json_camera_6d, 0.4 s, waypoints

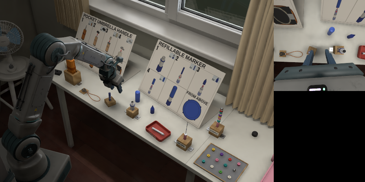R -104 -11 1630, 19 53 83, 83 36 -42, 40. Camera 1887, 0 -76 -65
{"arm": {"position": [-0.104, -0.011, 1.630], "rotation": [0.518, -0.769, 0.374, 0.833, 0.356, -0.423], "gripper": 0.040}}

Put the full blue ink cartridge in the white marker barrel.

{"arm": {"position": [-0.114, -0.011, 1.638], "rotation": [0.521, -0.767, 0.376, 0.833, 0.360, -0.420], "gripper": 0.040}}
